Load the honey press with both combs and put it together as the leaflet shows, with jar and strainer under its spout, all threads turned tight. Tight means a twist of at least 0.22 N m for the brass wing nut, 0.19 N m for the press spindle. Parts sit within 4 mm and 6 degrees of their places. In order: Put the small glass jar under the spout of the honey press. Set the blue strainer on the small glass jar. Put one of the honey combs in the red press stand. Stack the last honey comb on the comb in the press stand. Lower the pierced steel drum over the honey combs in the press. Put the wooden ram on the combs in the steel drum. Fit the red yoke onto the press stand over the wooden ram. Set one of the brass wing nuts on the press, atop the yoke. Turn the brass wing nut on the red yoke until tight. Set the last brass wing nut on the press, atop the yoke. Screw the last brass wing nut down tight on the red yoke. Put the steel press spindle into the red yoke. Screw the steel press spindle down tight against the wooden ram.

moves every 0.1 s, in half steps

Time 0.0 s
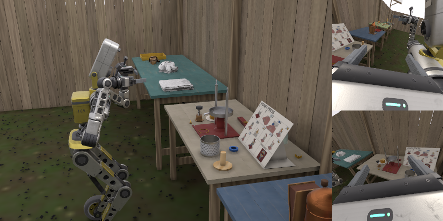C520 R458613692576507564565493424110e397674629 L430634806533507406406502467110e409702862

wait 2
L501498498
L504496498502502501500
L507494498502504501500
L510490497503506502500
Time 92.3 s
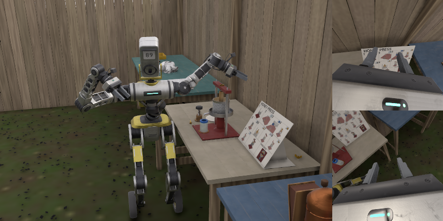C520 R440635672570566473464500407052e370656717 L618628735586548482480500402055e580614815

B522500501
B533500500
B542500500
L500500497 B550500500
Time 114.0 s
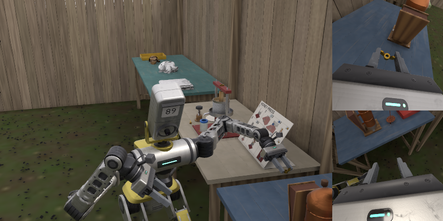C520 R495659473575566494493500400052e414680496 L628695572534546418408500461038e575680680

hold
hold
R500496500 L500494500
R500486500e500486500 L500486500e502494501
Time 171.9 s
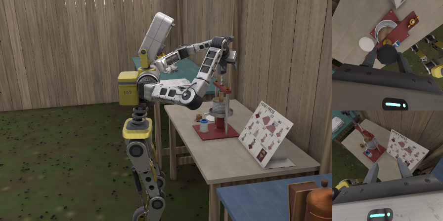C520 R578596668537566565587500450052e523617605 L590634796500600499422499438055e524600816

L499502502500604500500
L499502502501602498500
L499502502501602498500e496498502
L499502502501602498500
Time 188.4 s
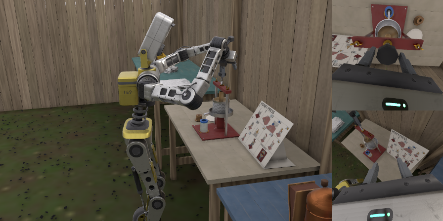C520 R578596668537566565587500450052e523617605 L590638796499600499493501600066e524604817

L500500500502400501500
L501500498500392500500
L500500500500390500500e496492502
L500500500500390500500
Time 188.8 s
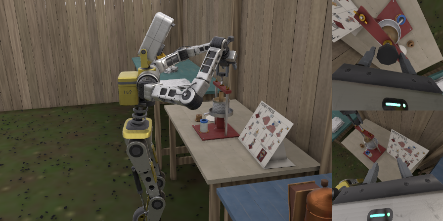C520 R578596668537566565587500450052e523617605 L590638796500600500422500563066e524603817

L500498500500392500500
L500500500499392502500
L500500500500390500500
L500502500500390500500
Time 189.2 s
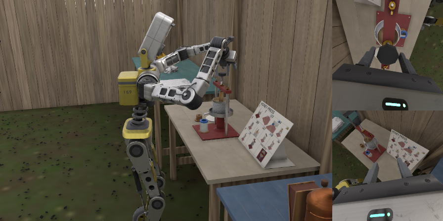C520 R578596668537566565587500450052e523617605 L590638796500600500401500485066e524602817

L500500500500390500500
L500500500500390500500
L500500500500390500500e497492500
L500500500500390500500
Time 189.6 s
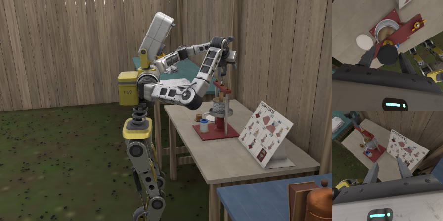C520 R578596668537566565587500450052e523617605 L590638796500600500445500416066e524602817

L500498500500392500500
L500500500500392500500
L500500500498390499500
L500500500497390500500
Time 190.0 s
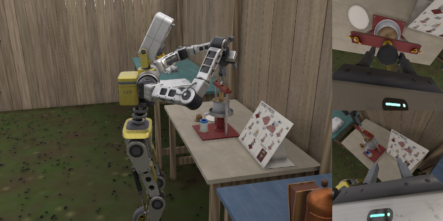C520 R578596668537566565587500450052e523617605 L590638796501600500525500403066e523601818

L500500500499390502500
L500500500502390501500e500490497
L500500500500390500500
L500500500500392500500
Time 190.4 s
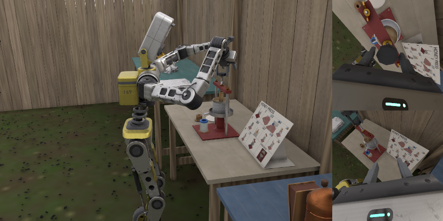C520 R578596668537566565587500450052e523617605 L590638796500600500589500454066e523600817

L500500500499392502500
L500500500499390502500
L500500500500390500500
L500500500500390500500
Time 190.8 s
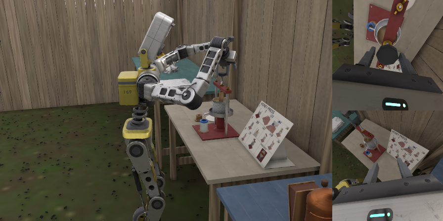C520 R578596668537566565587500450052e523617605 L590638796500600501594500535066e523600817

L500500500499412502500
L500500500499448502500
L500500500500478500500
hold
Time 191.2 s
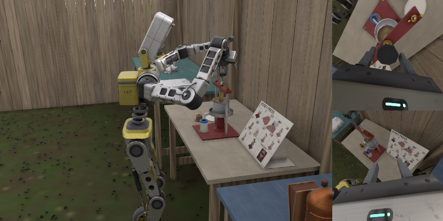C520 R578596668537566565587500450052e523617605 L590638796500600500576500565066e523599817

L500500500500498500500
L500500500500500500460
L500500500500500500460
L500500500500500500460
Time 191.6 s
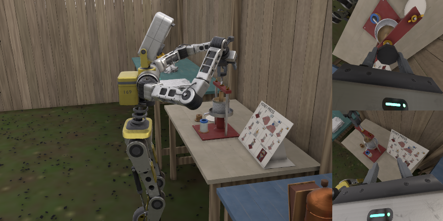C520 R578596668537566565587500450052e523617605 L590638796500600500576500565055e523599817

L500500500500500500490
L500500500500508500490
L500502500500544500490e498494499
L500502500500582500500
